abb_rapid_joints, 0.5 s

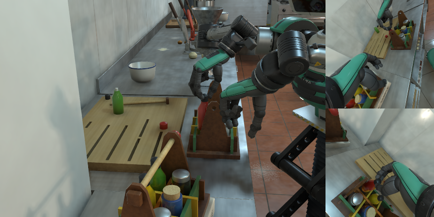R joints 102 29 -75 117 58 -104 87, 475 -22 184, 8 0 -100, 99 -14 8, 12, tips 14 34 123, 24 60 125, 7 63 125, -11 43 56, -22 42 51. L joints 127 66 -106 86 133 -75 -53, 520 279 213, 2 -7 -100, -32 94 -8, 40, tips 15 -19 124, 24 -75 126, 7 -75 125, -10 -41 66, -21 -39 59. Torso joints 229. Base. Camera 896 930 549, -27 -89 -36, -95 30 -3
T_ROB_R: MoveAbsJ [102.0,29.5,-75.4,116.6,58.0,-103.7,86.5], vmax, fine, tool0;
T_ROB_R: g_MoveTo 12.0;
T_ROB_R: Set_thumb [14.2,34.3,123.2];
T_ROB_R: Set_index [24.3,60.1,124.7];
T_ROB_R: Set_middle [6.6,62.5,125.0];
T_ROB_R: Set_ring [-10.6,43.0,56.3];
T_ROB_R: Set_little [-21.9,41.5,51.0];
T_ROB_L: MoveAbsJ [127.0,65.6,-105.8,85.5,133.3,-75.4,-52.7], vmax, fine, tool0;
T_ROB_L: g_MoveTo 40.3;
T_ROB_L: Set_thumb [15.1,-19.4,124.1];
T_ROB_L: Set_index [23.5,-74.5,125.6];
T_ROB_L: Set_middle [6.7,-74.8,125.3];
T_ROB_L: Set_ring [-10.0,-40.6,65.8];
T_ROB_L: Set_little [-21.4,-38.7,59.2];
Set_torso [228.5];
Set_base [0.0,0.0,0.0];

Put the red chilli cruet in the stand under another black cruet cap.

T_ROB_R: MoveAbsJ [100.9,29.5,-76.7,117.5,56.3,-103.4,87.4], vmax, fine, tool0;
T_ROB_R: g_MoveTo 0.0;
T_ROB_R: Set_thumb [17.0,56.9,113.8];
T_ROB_R: Set_index [22.2,49.2,120.8];
T_ROB_R: Set_middle [5.9,49.7,119.1];
T_ROB_R: Set_ring [-10.8,43.3,56.1];
T_ROB_R: Set_little [-21.5,41.5,51.0];
T_ROB_L: g_MoveTo 40.4;
T_ROB_L: Set_thumb [15.2,-19.2,124.1];
T_ROB_L: Set_index [23.5,-74.4,125.2];
T_ROB_L: Set_middle [6.7,-74.9,125.2];
T_ROB_L: Set_little [-21.2,-38.6,59.2];
Set_base [0.0,-0.1,0.0];
